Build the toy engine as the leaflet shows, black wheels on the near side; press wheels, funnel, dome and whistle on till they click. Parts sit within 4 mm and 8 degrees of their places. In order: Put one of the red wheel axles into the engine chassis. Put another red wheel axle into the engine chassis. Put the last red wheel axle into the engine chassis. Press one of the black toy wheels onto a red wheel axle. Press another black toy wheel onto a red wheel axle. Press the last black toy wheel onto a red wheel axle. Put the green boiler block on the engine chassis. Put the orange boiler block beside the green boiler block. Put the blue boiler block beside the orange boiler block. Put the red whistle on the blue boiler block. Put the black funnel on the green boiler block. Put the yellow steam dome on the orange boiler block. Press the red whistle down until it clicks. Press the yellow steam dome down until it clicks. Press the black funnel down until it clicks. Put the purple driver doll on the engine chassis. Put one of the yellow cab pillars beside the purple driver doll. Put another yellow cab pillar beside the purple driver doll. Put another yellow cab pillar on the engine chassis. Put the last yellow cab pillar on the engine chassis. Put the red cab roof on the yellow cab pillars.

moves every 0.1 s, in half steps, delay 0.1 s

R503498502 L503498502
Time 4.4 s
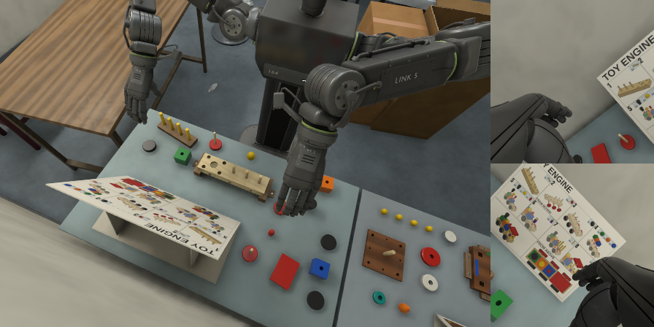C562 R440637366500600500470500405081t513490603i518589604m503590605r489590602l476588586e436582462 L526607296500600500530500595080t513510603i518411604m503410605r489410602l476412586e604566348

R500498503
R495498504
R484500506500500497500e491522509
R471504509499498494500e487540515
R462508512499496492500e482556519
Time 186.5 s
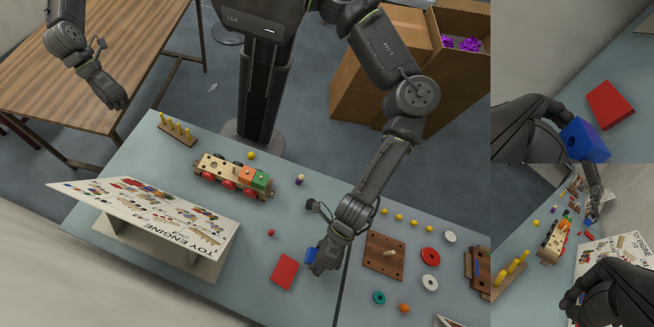C562 R418643371500600500580500440000t509540601i518539604m506537557r492534551l482533546e390588456 L558677272500600500538500592039t513488604i520436605m505436605r492467550l482467545e602601351

L415458596r500499498l500499499
L415460596
L412462597
L413462598
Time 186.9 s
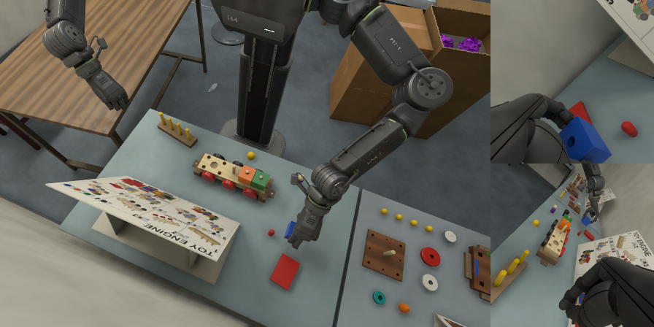C562 R418643371500600500580500440000t509540601i518539604m506537557r492534551l482533546e390588456 L543670289500600499538501592039t513488604i520436605m506436605r492466548l482466544e608599354

L412462597e485500490
L413462598
L413464598
L413464598
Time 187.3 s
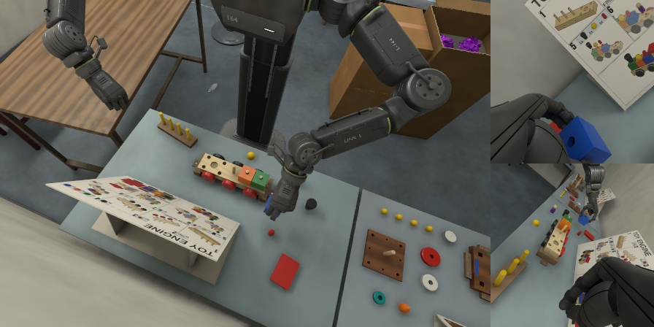C562 R418643371500600500580500440000t509540601i518539604m506537557r492534551l482533546e390588456 L526663308500600499538501592039t513488604i520436605m506436605r492466548l482466544e605599352

L415466596
L416466595e438514470
L420470588e431502466
L428476581e423486463
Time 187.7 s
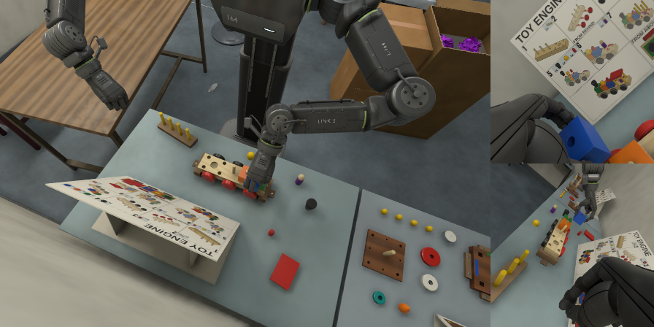C562 R417643371500600500580500440000t509540601i518539604m506537557r492534551l482533546e390588456 L511657325500600499538501592039t513488604i520436605m506436605r492466548l482466544e596602347

L439492569e427480465
L451506559e431484473
L468520538e448484480
L484526523e465486487
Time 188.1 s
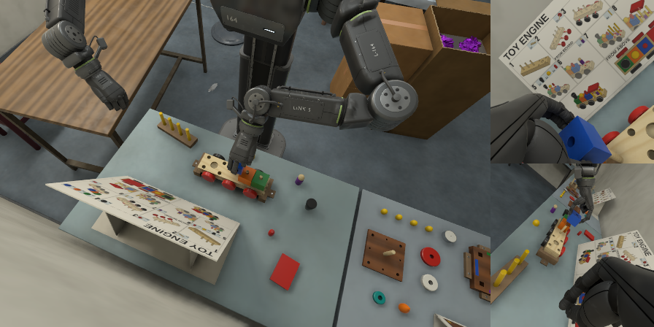C562 R417643371500600500580500440000t509540601i518539604m506537557r492534551l482533546e390588456 L501657336500600499538501592039t513488604i520436605m506436605r492466548l482466544e584599342

L496520509e480490493
hold
L502500501500498500500
hold
